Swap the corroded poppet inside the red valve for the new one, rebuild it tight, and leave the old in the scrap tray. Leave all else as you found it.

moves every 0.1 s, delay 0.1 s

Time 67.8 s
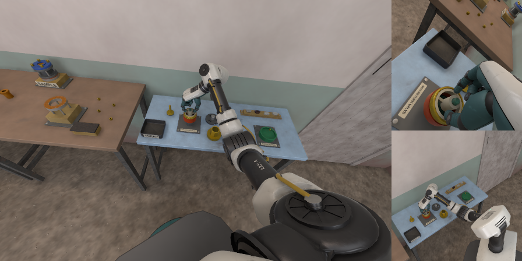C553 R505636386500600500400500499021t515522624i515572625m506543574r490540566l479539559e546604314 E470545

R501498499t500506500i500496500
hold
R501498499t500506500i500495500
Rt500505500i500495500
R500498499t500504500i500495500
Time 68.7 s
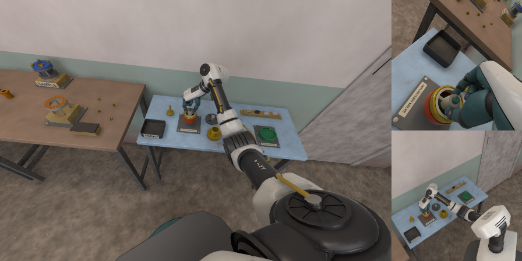C553 R505636387500600500400500499009t515530625i515565626m506543574r490540566l479539559e546603314 E470545

R500496499t501517495m500500497r500500497
R500489499t501517495i502484495m500500497r500500497l501501497
R500479499m500500497r500500497
R499468498m500500497r500500497l500500498
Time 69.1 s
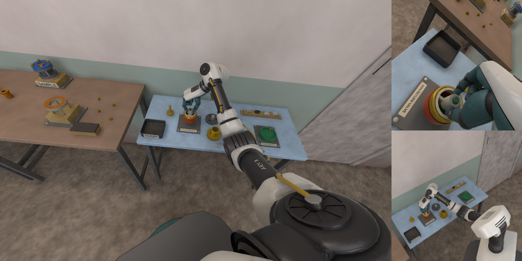C553 R505632387500600500400500499008t515531624i515564625m506544570r490540561l479540555e546602315 E470545

R500461499500501500500m500500497r500500497l500500498
R501466503500505500500
R504478508500509499500m500500497r500501497l500501498
R506492513500514499500
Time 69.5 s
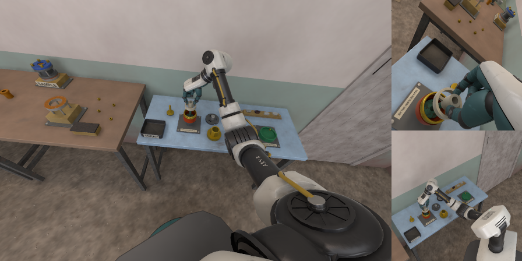C553 R506620388500600500400500506008t515531624i515564625m506544566r490540558l479540553e547599318 E470545

R507502516500517500500m500500497l500501498
R508508516500518500500
R508509517500519500500m500501498r500501499l500501499
R508509517500519500500
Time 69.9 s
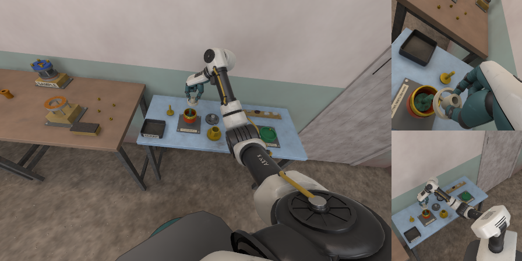C553 R509622395500600499404500528008t515531624i515564625m506544563r490541557l478541551e547599317 E470545

R508509517501519500500
R508509516501519500500r499501499
R507509516501518500500
R507510517501518500500
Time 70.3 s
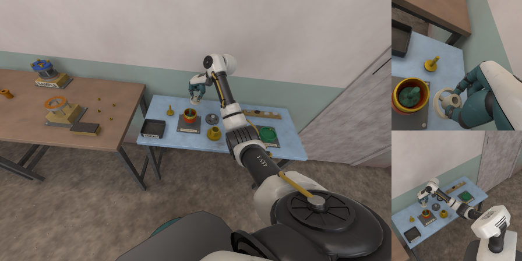C553 R512627402500600499415500553008t515532624i515564625m506545563r490542556l478542551e547600317 E470545

R508511517501519499500
R508514517500519499500
R508517516500518500500
R507523515501517500500
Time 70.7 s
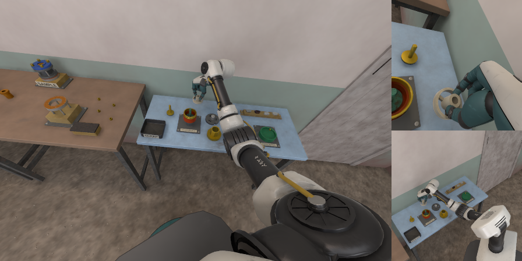C553 R516633410500600499433501574008t515532624i515564625m506545563r490543556l478542551e544600317 E470545

R506527513501515499500
R504529509501511499500
R502529505501506500500
R501525501501503500500
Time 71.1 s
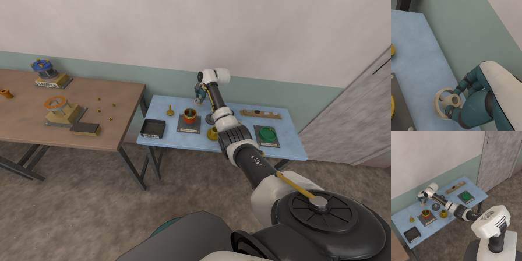C553 R518645416500600499448500585008t515532624i515564625m506545563r490543556l478542551e540600317 E470545

R500519499
R500510498
hold
hold
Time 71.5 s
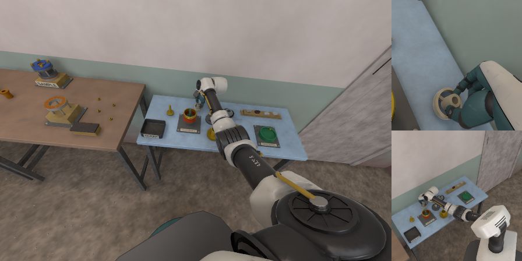C553 R518653416500600500449500586008t515532624i515564625m506545563r490543556l478542551e539600316 E470545

hold
R500498498
R499500499
R499502499
R499502498
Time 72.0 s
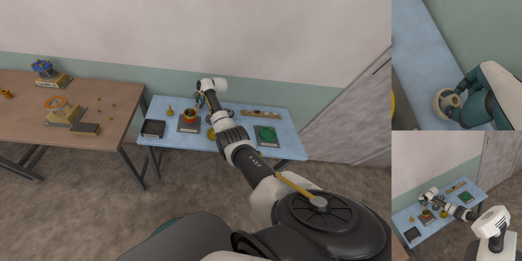C553 R518654416500600500449500586008t515532624i515564625m506545563r490543556l478542551e539600317 E470545

R500503498
R500502498
R500502499
R500503498
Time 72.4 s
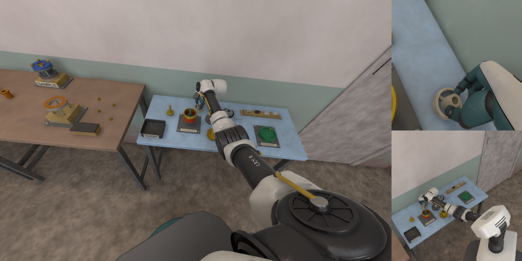C553 R518656416500600500449500586008t515532624i515564625m506545563r490543556l478542551e538600317 E470545

R500498498
hold
hold
hold
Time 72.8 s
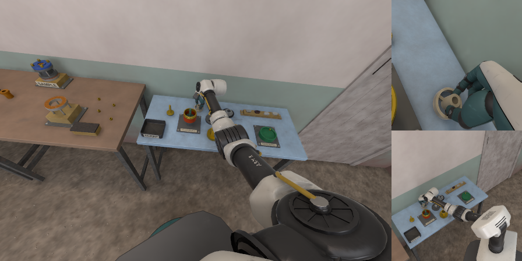C553 R518655416500600500449500586008t515532624i515564625m506545563r490543556l478542551e538600317 E470545

hold
R500498498
Rt500514496i502485496
Rt500506499i501494499
Rt500499500i500501500
Rt500497500i500503500
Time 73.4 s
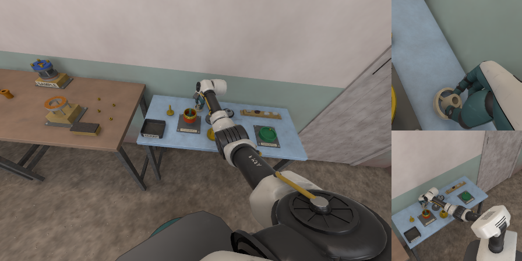C553 R518655416500600500449500586009t515531625i515565626m506545563r490543556l478542551e539600317 E470545

Rt500496500i500505500
Rt500492500i500507500m500499504r500500503l500499503
Ri500504500m500499506r500499504
Rm500500506r500498507l501498506
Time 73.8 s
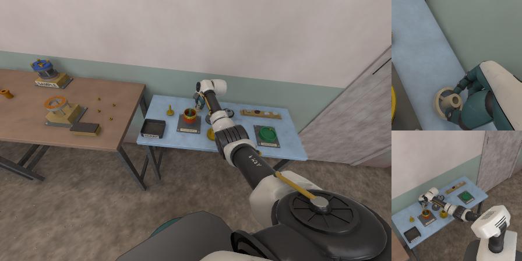C553 R518656416500600500449500586018t515524625i515571626m506544565r490542557l478541552e539600317 E470545

Rt500499500m500500506l500499503
Rm500500505r500500504l500500503
Rm500499504r500500502l500500502
Rm500500502r500500502
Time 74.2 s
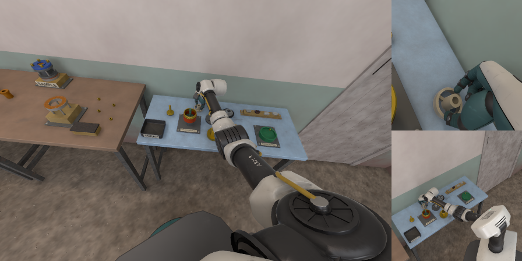C553 R518656416500600500449500586021t515522625i515572626m506544572r490541564l478540557e539600317 E470545

Rm500500502
Rr500500502l501500501
hold
R500497498t500503500i500497500l501499501
R500491498t501505499i501495499m500500499r500500499
R500483498t500503500i500497500m500501500r500499500
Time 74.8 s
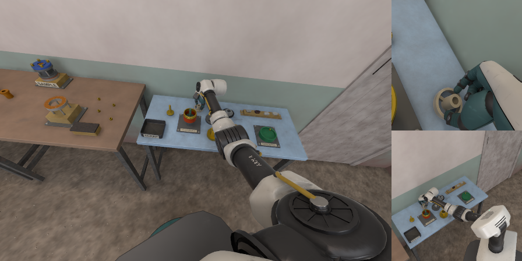C553 R518655416500600500449500586017t515524624i515569625m506543574r490541566l479539559e539600317 E470545

R497472493t500505499i500495499m500500499r500500499
R494466485t500499500i499500500m500500501r500500501
R490464475r501500500
R486465468r501500500
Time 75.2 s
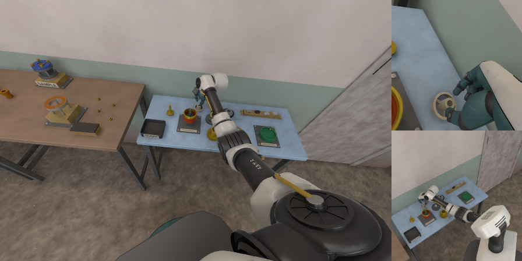C553 R516642411500600501449500586015t515526624i515567625m506543574r490540566l479539559e542605312 E470545

R483467464r500500499
R483466463r499500500
R484469464
R485473466
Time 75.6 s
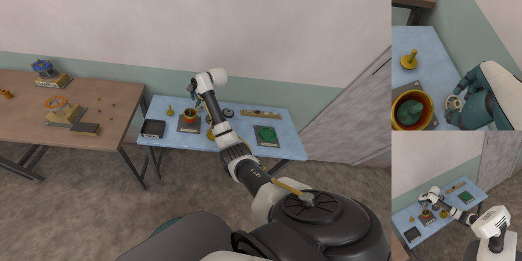C553 R509629396500600501449499586016t515525624i515568625m506543575r490540566l479539559e544612306 E470545

R487485472
R490498478
R494511486
R496519492
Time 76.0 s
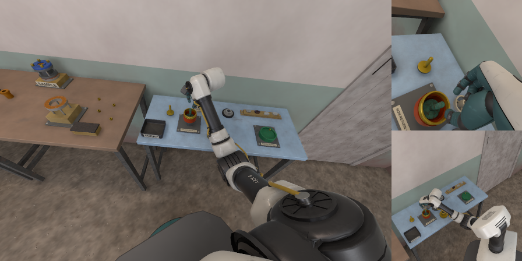C553 R506628387500600500449500586016t515525624i515568625m506543575r490540566l479539559e543617301 E470545

R498520496
R500517498
R500510499
hold
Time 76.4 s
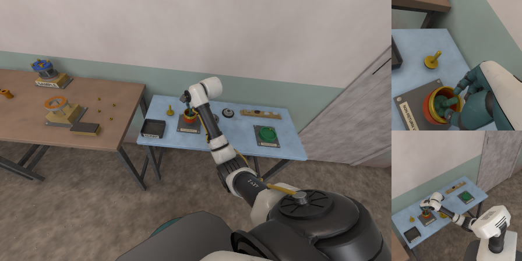C553 R505636386500600500449500586016t515525624i515568625m506543575r490540566l479539559e543619297 E470545

hold
hold
Rt500504500i500496500
hold
Rt500504500i500496500
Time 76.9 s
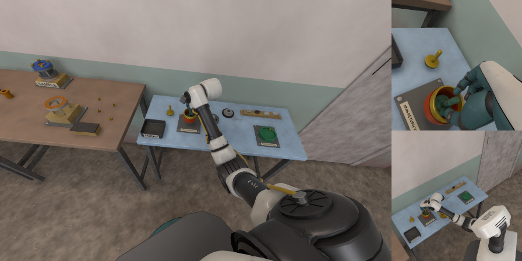C553 R505636386500600500449500586011t515528624i515565625m506543575r490540566l479539559e543619297 E470545

Rt500504500i500496500
Ri501496500
Rt500503500i501496500
Rt500503500i501496500
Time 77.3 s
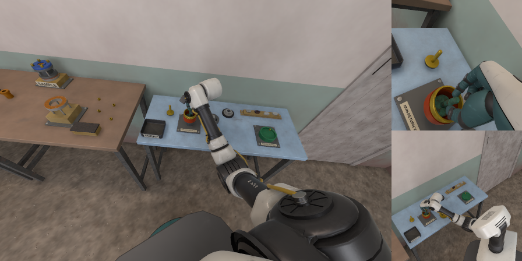C553 R505636386500600500449500586006t515532624i516561625m506543575r490540566l479539559e543619297 E470545

Rt500503500i500496500
Rt500504500i499500500
hold
Rt500504500
Rt500503499i501494499m500500499
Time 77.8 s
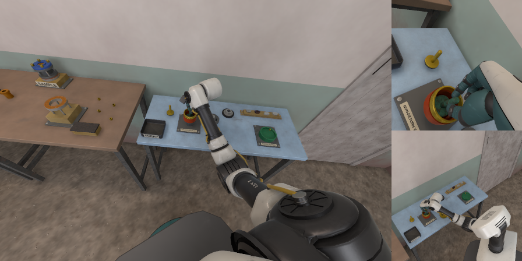C553 R505636386500600500449500586001t515536624i516560626m506543575r490540566l479539559e543619297 E470545

Rt501509497i502487496m500500497r500500497l500501498
Rt501510496i503486495l501500497
R500494499t501511496i502486495m500500497r500500497l501500497
R500485499t501512496m500500497r500500497l501501497
R500473499t501513496m500500497r500500497l501500498
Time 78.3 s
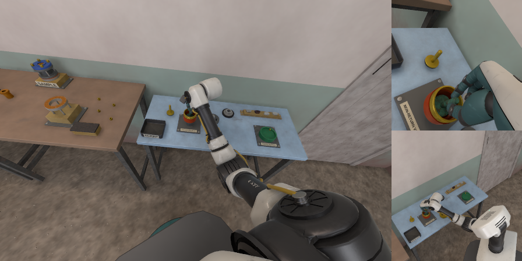C553 R505634386500600500449500586000t515536624i516557625m507544571r490540562l479539556e543618298 E470545

R499459499t501515495i502485495m500500497r500500497l500500498
R497456498t502517494i503484494m500500497r500501497l500500498
R493465497500498500500m500500497l500500498
R484480494499495500500m500500497r500501497l500501498
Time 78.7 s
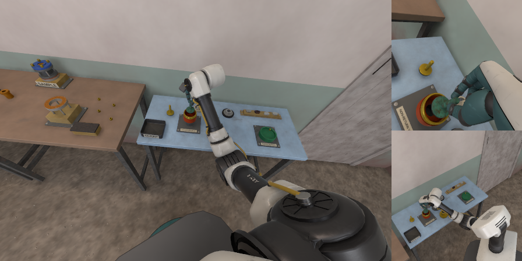C553 R504619386500600500449500586000t515536624i516557625m507544567r490541559l479540553e540614303 E470545

R472495489499491500500
R461507485500487500500m500500497r500501498l500501499
R454514482500485500500
R451515482500484500500
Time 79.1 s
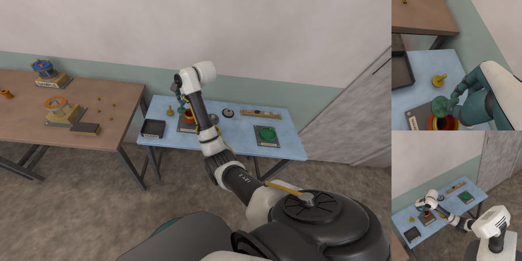C553 R489621381500600500435500576000t515536624i517557626m507544564r490542557l478541552e528615300 E470545

R449516481500484500500m500501499r500502499l500501499
R449515481501484500500
R452515482501484500500
R457513484500486500500
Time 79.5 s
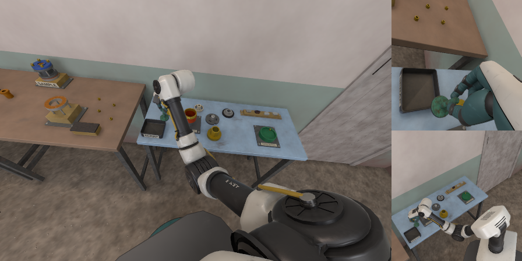C553 R466630373500600500417500556000t515536624i517557626m507545563r490543556l478542551e513614294 E470545

R468509488500490500500
R480504492500493501500
R491501495
hold
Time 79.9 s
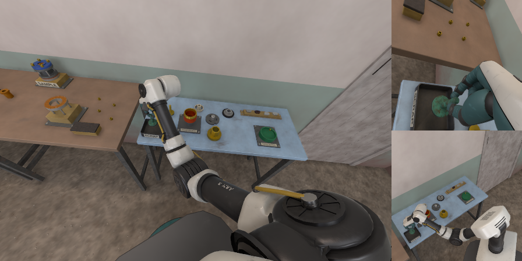C553 R459632370500600499413500549000t515536624i517557626m507545563r490543556l478542551e508613292 E470545

hold
hold
R500503499
R500510499
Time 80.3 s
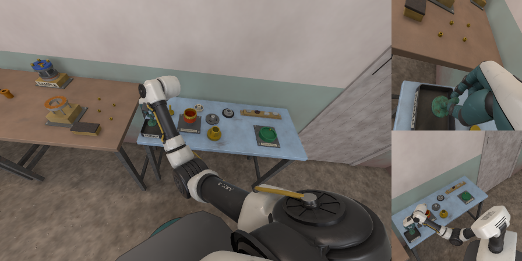C553 R459634370500600499413500549000t515536624i517557626m507545563r490543556l478542551e508613292 E470545

R500518499
R500521499
R500519499
R500513499
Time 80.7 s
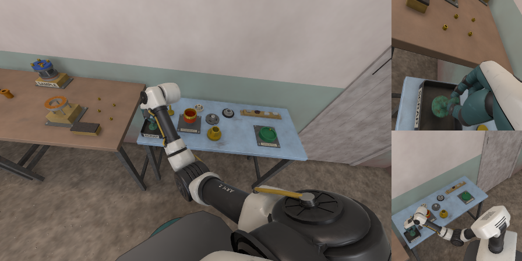C553 R459642370500600499413500549000t515536624i517557626m507545563r490543556l478542551e510615290 E470545

R500506498
hold
hold
Rt503516494
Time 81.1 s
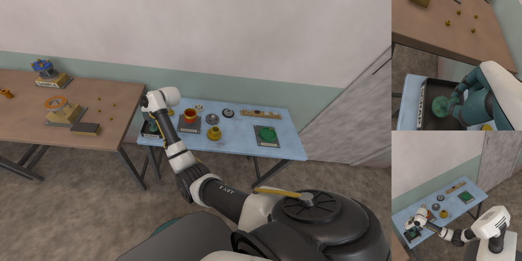C553 R459644370500600499413500549000t515536624i517557626m507545563r490543556l478542551e510616289 E470545

R500498499
R500500499
R500501499
R500502499
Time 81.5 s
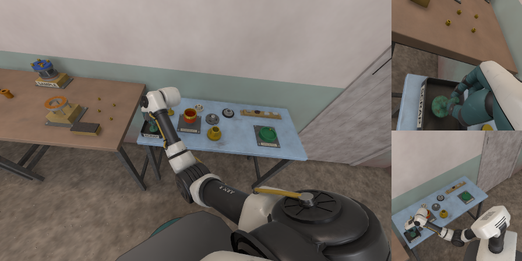C553 R459644370500600499413500549000t516536624i517557626m507545563r490543556l478542551e510616289 E470545

R500502499
R500503499
R500502499
R499502499
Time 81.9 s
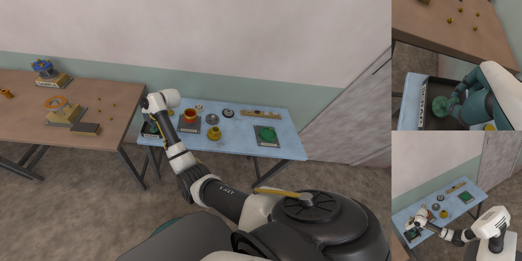C553 R459646370500600500413500549000t516536624i517557625m507545563r490543556l478542551e510616289 E470545

R499503499
R500497499
hold
R500498499
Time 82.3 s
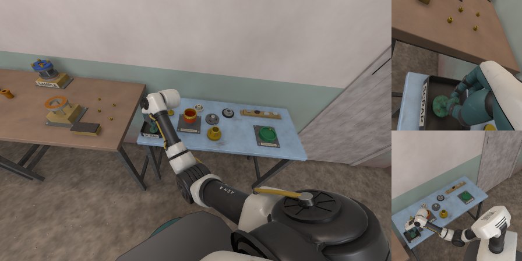C553 R459646370500600499413500549000t516536624i517557625m507545563r490543556l478542551e510616289 E470545

hold
hold
hold
Rt502512496i501488496
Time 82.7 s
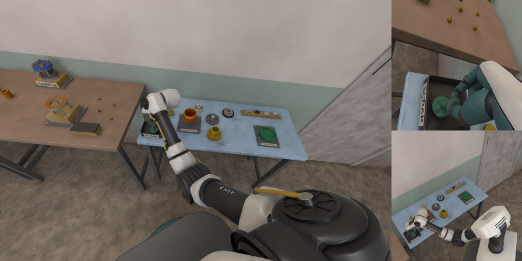C553 R459646370500600499413500549000t516536624i517557625m507545563r490543556l478542551e510616289 E470545

Rt501504499i501496499
Rt500499500i500501500
Rt499497500i500503500
Rt500495500i500505500
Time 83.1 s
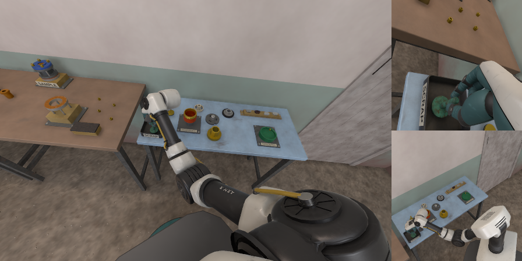C553 R459646370500600499413500549003t516534624i516559626m507545563r490543556l478542551e510616289 E470545

Rt499493500i499507500m500499505r500498504l500499504
Rt499495500m500499504l500499503
Rm500499508r500498507l501498505
Rr500499504l500500503
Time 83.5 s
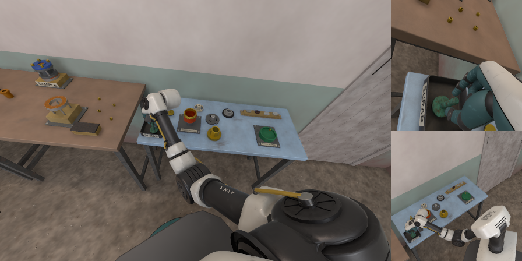C553 R459646370500600499413500549012t515528624i516566626m507544568r490541560l478540554e510616289 E470545

Rm499501504r500500504l500501503
Rm499500502r500500502l500500502
Rm500500502r500500503l501499503
Rm500500502
R500497499m500500502
R500489499
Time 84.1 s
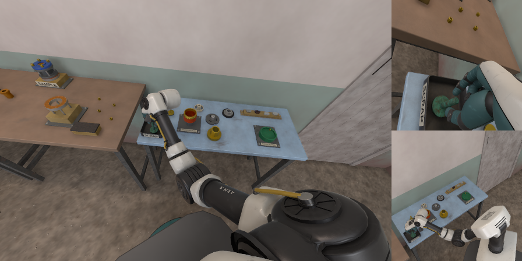C553 R459646370500600499413500549012t515528624i516566626m506544573r490541566l479539559e510616289 E470545

R500480500
R502475504
R505476509500501500500
R512483521500502500500
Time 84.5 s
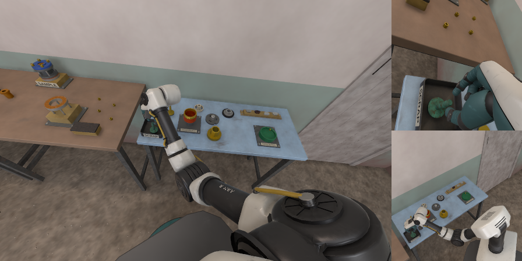C553 R461638372500600500413500550012t515528624i516566626m506543574r490541566l479539559e510614293 E470545

R518492532500503500500
R523498541500503499500
R525499544500503500500
R525499543501504500500
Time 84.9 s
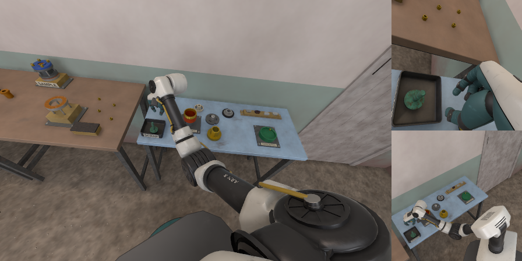C553 R468636386500600499415501553012t515528624i516566626m506543574r490541566l479539559e516607305 E470545

R523499540501504500500
R517498530
R511498520501501500500
R506498509501501500500
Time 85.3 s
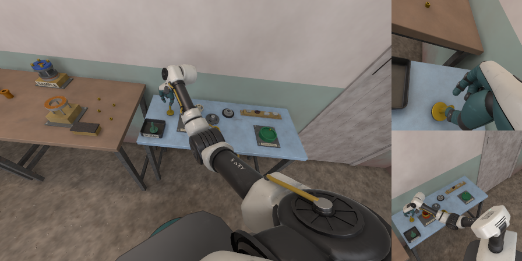C553 R477637402500600499417501556012t515528624i516566626m506543574r490541566l479539559e519597314 E470545

R502498502
hold
hold
hold
hold
